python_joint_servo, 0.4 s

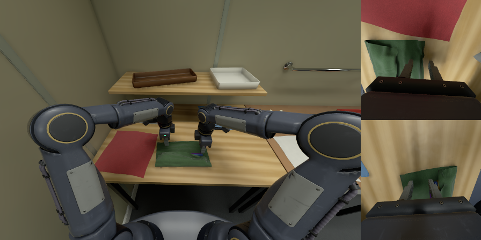R joints -13 23 11 102 -25 65 -54, 421 -111 30, 0 0 -100, -100 0 0, 40. L joints -17 33 10 90 -26 69 -52, 466 72 29, 0 0 -100, 100 0 0, 40. Torso joints 310. Base. Head 0 42. Camera 56 0 550, 74 0 -67, 0 -100 0
right.servo_j([-0.227, 0.405, 0.195, 1.786, -0.439, 1.137, -0.939])
right.gripper.move(0.040)
left.servo_j([-0.293, 0.569, 0.183, 1.578, -0.446, 1.201, -0.912])
left.gripper.move(0.040)
torso.move(0.310)
base.move(0.000, 0.000, 0.000)
head.move(-0.001, 0.735)

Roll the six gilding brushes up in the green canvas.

right.servo_j([-0.222, 0.424, 0.190, 1.782, -0.446, 1.121, -0.941])
head.move(-0.001, 0.736)
